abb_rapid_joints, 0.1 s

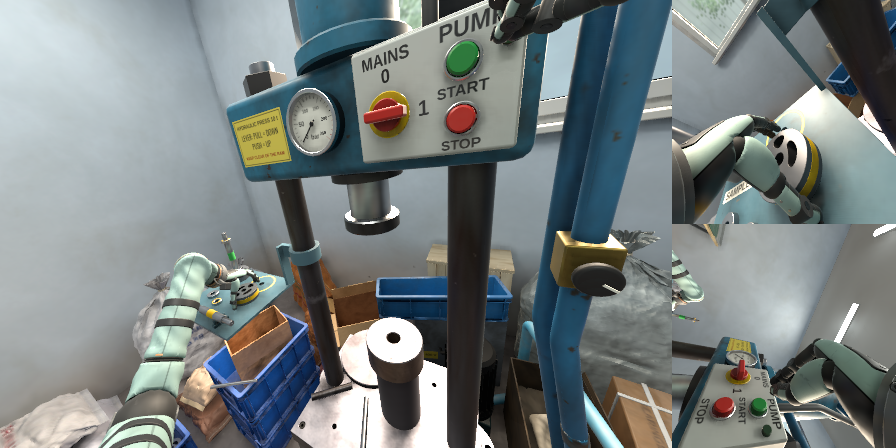R joints 109 37 -23 108 87 -56 -6, 409 95 1364, 68 69 -23, -52 68 52, 0, tips 12 32 104, 18 40 105, 4 40 105. L joints 11 60 56 81 82 -100 19, 396 724 914, 11 5 -99, -90 -43 -12, 81, tips 13 18 99, 18 -97 100, 3 -98 101. Torso joints 157. Base. Head 43 10. Camera 196 66 1310, 66 67 -34, 66 -73 -16
T_ROB_R: MoveAbsJ [108.9,37.2,-22.8,107.7,86.7,-56.2,-6.4], vmax, fine, tool0;
T_ROB_R: g_MoveTo 0.0;
T_ROB_R: Set_thumb [11.6,32.4,104.2];
T_ROB_R: Set_index [17.6,39.7,104.6];
T_ROB_R: Set_middle [3.7,40.5,105.0];
T_ROB_L: MoveAbsJ [10.6,60.3,56.1,80.5,82.5,-100.1,19.0], vmax, fine, tool0;
T_ROB_L: g_MoveTo 80.6;
T_ROB_L: Set_thumb [12.7,18.1,99.0];
T_ROB_L: Set_index [18.2,-97.3,99.5];
T_ROB_L: Set_middle [3.4,-97.5,101.0];
Set_torso [157.0];
Set_base [0.0,0.0,0.0];
Set_head [43.2,9.6];

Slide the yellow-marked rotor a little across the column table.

T_ROB_R: Set_thumb [11.9,36.5,103.1];
T_ROB_R: Set_index [18.6,40.7,104.6];
T_ROB_R: Set_middle [3.7,40.7,104.6];
T_ROB_L: MoveAbsJ [10.5,59.9,56.1,80.6,82.1,-99.7,18.6], vmax, fine, tool0;
T_ROB_L: Set_thumb [12.6,18.3,98.9];
T_ROB_L: Set_index [18.2,-97.4,99.5];
T_ROB_L: Set_middle [3.4,-97.5,100.8];
Set_base [-0.1,0.0,0.0];
Set_head [43.1,9.7];
